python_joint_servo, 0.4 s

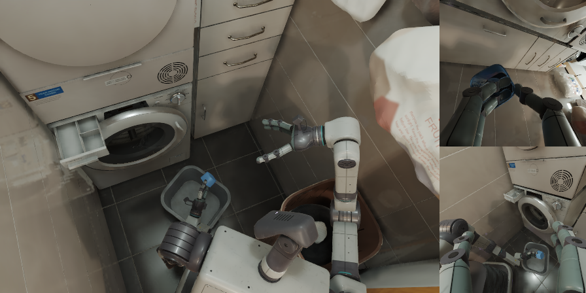R joints 93 -2 -27 108 92 -96 100, 508 141 1113, -23 83 -50, 96 12 -23, 126, tips 0 -75 146, 12 74 147, -12 74 147. L joints 19 9 -30 44 35 80 173, 539 310 404, 92 8 38, -38 12 92, 1, tips 0 8 144, 12 -11 146, -12 -9 146. Torso joints 67. Camera 25 193 1998, 42 7 -91, 37 -92 10
right.servo_j([1.620, -0.038, -0.465, 1.891, 1.612, -1.678, 1.742])
right.gripper.move(0.126)
right.move_thumb(0.000, -0.075, 0.146)
right.move_index(0.012, 0.074, 0.147)
right.move_middle(-0.012, 0.074, 0.147)
left.servo_j([0.326, 0.161, -0.520, 0.769, 0.619, 1.397, 3.011])
left.gripper.move(0.001)
left.move_thumb(0.000, 0.008, 0.144)
left.move_index(0.012, -0.011, 0.146)
left.move_middle(-0.012, -0.009, 0.146)
torso.move(0.067)

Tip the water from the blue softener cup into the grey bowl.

right.servo_j([1.619, -0.036, -0.464, 1.893, 1.613, -1.678, 1.742])
left.servo_j([0.173, 0.275, -0.420, 1.123, 0.602, 1.012, 2.861])
left.gripper.move(0.000)
left.move_thumb(0.000, -0.010, 0.135)
left.move_index(0.012, 0.010, 0.135)
left.move_middle(-0.012, 0.006, 0.139)
